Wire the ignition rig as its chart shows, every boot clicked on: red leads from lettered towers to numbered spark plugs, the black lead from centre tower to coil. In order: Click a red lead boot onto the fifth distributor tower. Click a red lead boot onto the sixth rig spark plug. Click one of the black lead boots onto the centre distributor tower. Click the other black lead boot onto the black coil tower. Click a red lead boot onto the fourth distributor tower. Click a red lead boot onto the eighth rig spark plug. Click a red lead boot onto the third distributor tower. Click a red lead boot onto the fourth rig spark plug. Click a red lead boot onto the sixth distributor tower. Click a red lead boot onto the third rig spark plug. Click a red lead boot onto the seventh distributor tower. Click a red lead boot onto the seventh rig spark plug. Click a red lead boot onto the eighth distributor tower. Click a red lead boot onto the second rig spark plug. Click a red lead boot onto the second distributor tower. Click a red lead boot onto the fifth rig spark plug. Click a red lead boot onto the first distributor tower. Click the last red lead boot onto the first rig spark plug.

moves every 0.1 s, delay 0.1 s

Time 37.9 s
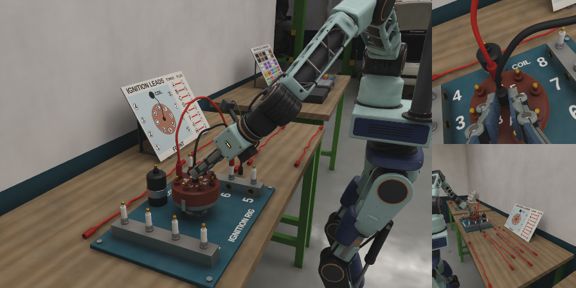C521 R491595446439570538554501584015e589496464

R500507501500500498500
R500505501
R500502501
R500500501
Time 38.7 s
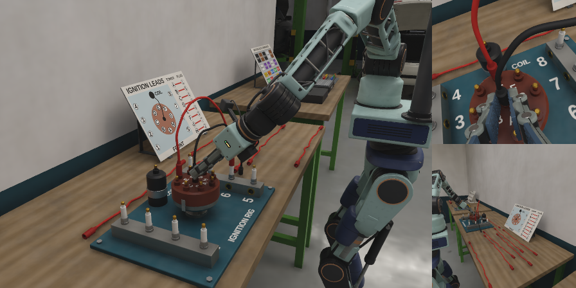C521 R491595446440571538554500584015e589496465

R500499501500500500514
R500499501500500500509
hold
hold
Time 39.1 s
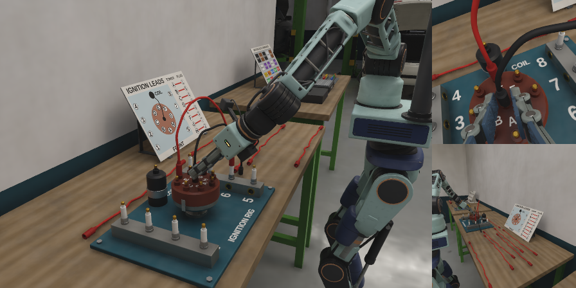C521 R491594446440570538554500584024e589495465

R501499499
R504496497
R508491495
R513485492
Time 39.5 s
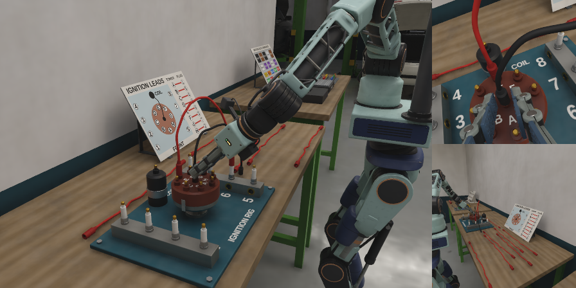C521 R492593445440571538554500584024e589495465

R519476491500500499500
R526466492499499498500
R530456499498496496500
R531450511496491493500
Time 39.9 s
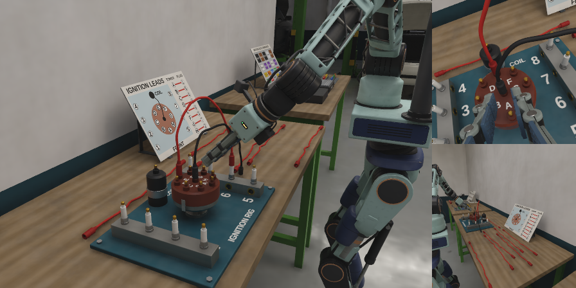C521 R501581442441572536552500585024e595486467

R531454515495484488500
R531464512495476483500
R531477508496470481500
R531488509497468482500
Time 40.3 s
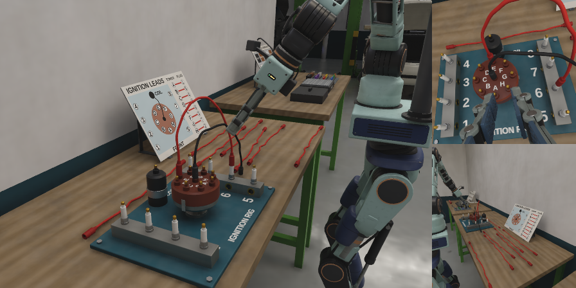C521 R515563447449585514525499597024e604463488

R532496515499468482500
R534502524501467483500
R534509535503468485500
R534515545504468487500
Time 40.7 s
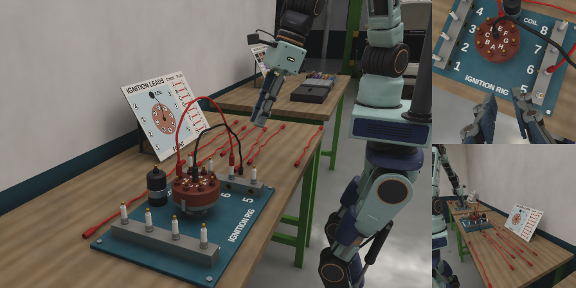C521 R529562455469595494477499597024e607453509

R529520551504469489500
R521524555504469492500
R511528557503469496500
R501530555501470499500
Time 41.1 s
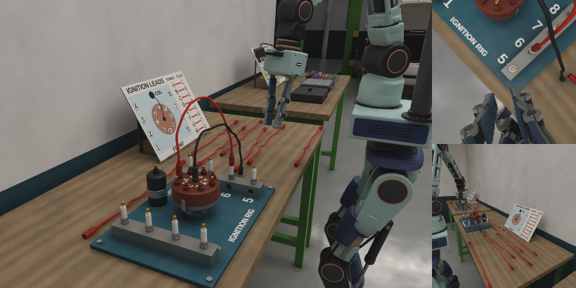C521 R541571477486598489436500577024e611450521

R492532552498470501500
R483535550496469503500
R476535546494469503500
R471537543492469503500
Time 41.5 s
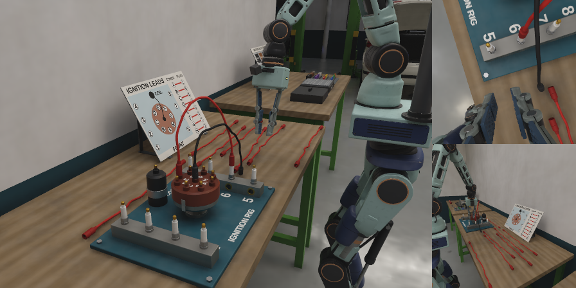C521 R536585499491597479409500541024e603452531

R470537538491472503500
R471535531492476502500
R478528521494482502500
R487519510496490501500
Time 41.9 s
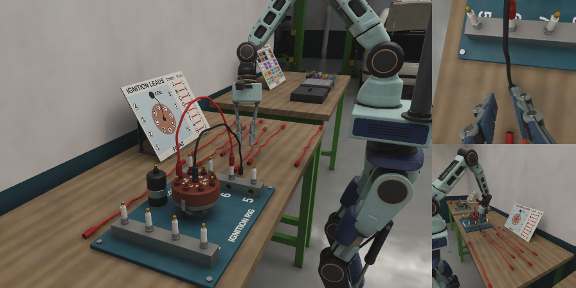C521 R524601514500593464400501503024e582467553

R495509503
hold
hold
hold
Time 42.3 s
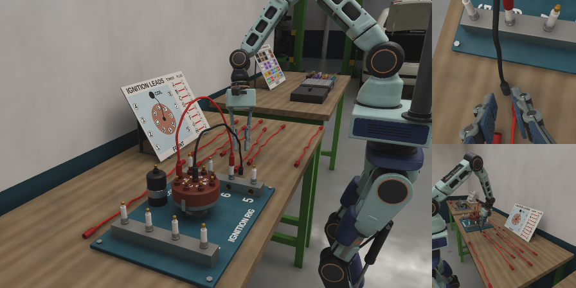C521 R522604515501592462400500497024e577474559

R501508501502502500500
R501517501503504500500
R501526499503505500500
R501531498504505500500
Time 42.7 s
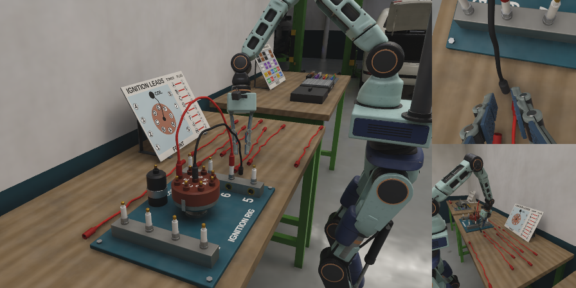C521 R522609515500593464400500501024e576475558

R500527493503504501500
R499520489
R500513491501501500500
R499508494
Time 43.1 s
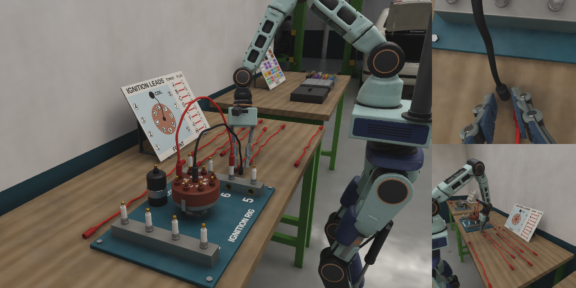C521 R522620512498594467400500506024e570480555

hold
hold
R501503499500500500476
hold
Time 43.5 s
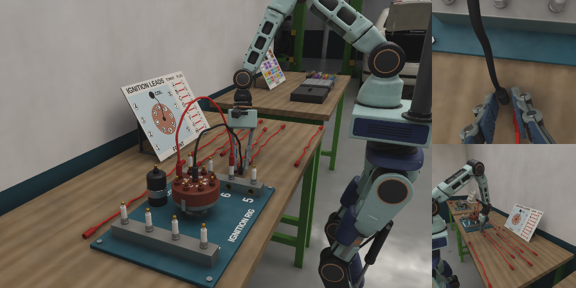C521 R522620511498595468400499506023e569481553

hold
hold
hold
hold
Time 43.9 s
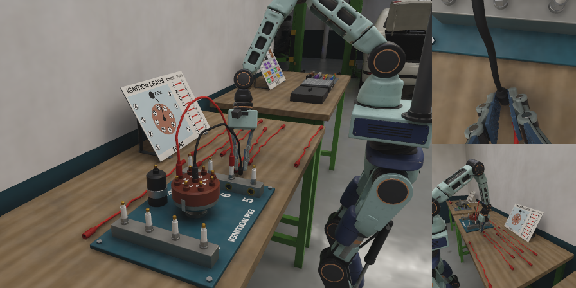C521 R522621511497595468400499506015e569481553

hold
hold
R501498500
R501492500
R499481498499500499500
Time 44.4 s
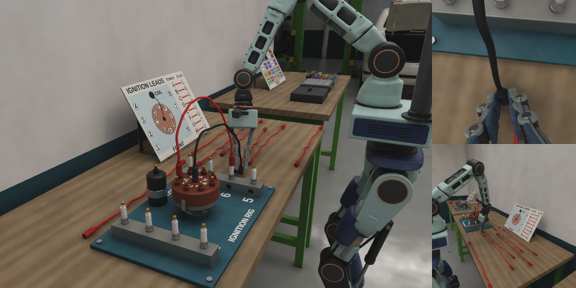C521 R522620511498595468400499506015e569481553

R496469496
R487458490497503500500
R478451482495505500500
R470451476493507501500
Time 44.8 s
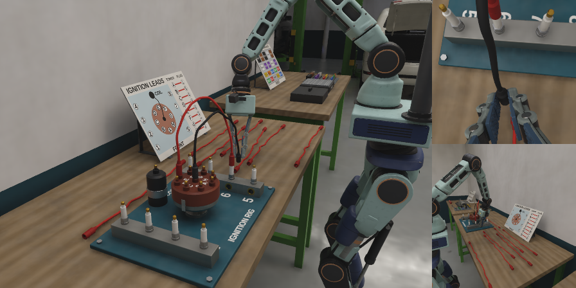C521 R518605508497594466400500509015e574474552

R466454471492508501500
R462458468491509501500
R460463467490509502500
R457467465490510503500
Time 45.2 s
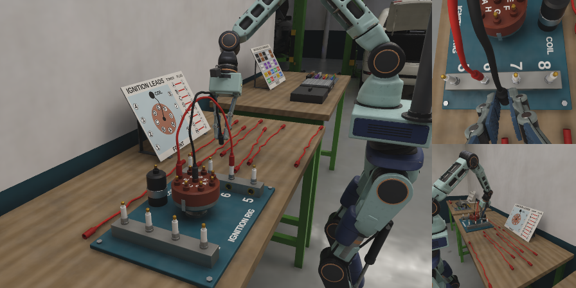C521 R503586496491589456402500521015e577471549

R456471464490511503500
R454476463490512504500
R453482462490512505500
R452493461489512505500
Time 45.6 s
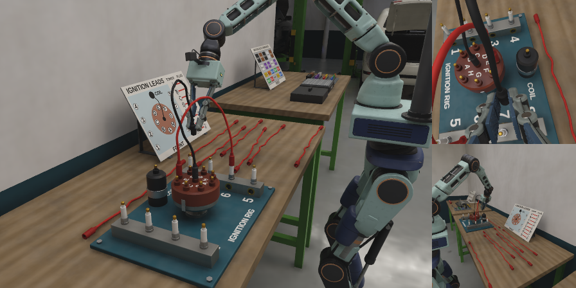C521 R484574480479582446407500537015e572475545

R452505461489512505500
R460519469492510505500
R471527478495508504500
R484530488497505503500
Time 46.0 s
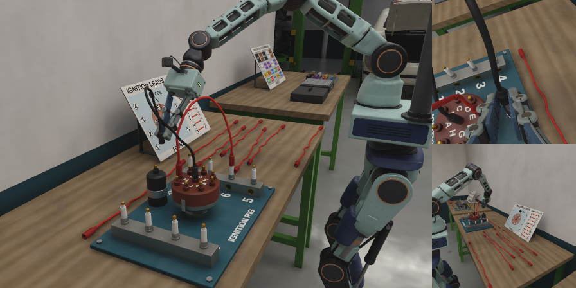C521 R465578465466573440413501550015e562486540

R493529496498502502500
R499521500
R500513501
hold
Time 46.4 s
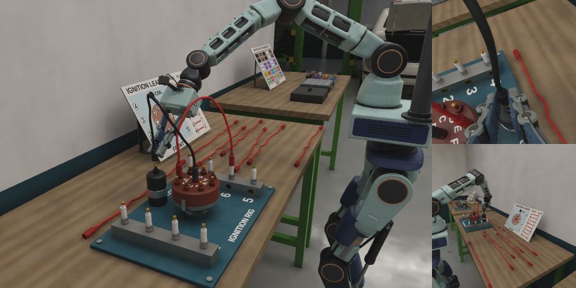C521 R462588463463570439415500553015e557495540

R500502500
hold
hold
R501505501
R502510502
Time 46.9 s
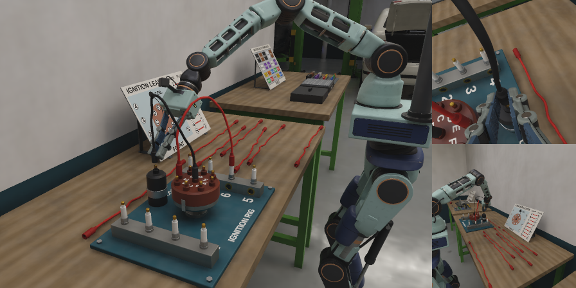C521 R462589463463571440415500553015e556496540

R501512502
R500511500
R500512500
R500514500
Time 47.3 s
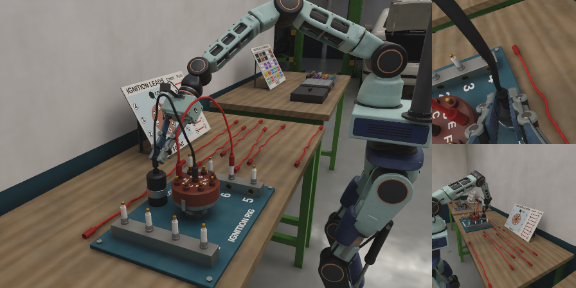C521 R462593464463570439415500553015e555498541

R500513500
R500514500
hold
hold
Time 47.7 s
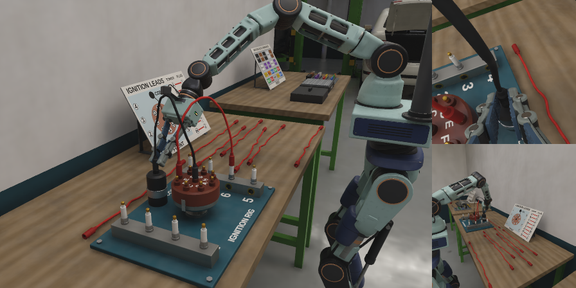C521 R462594464462569439415500552015e554500542

R500507500
R500505500
R500502500
R500500500e502494493
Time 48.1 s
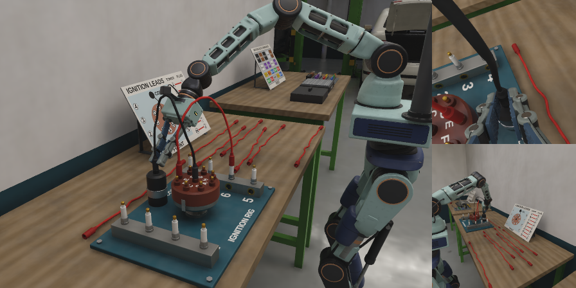C521 R462594464463570439415500553015e555500542

R500499501e502495494
Re501498498
hold
hold
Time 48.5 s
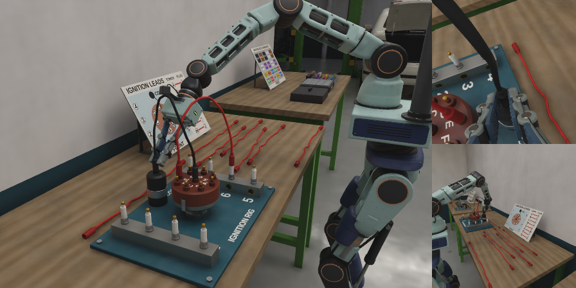C521 R462594464463571440415500552015e555499540

R501499500500500500514
R501499501500500500509
hold
R500500500
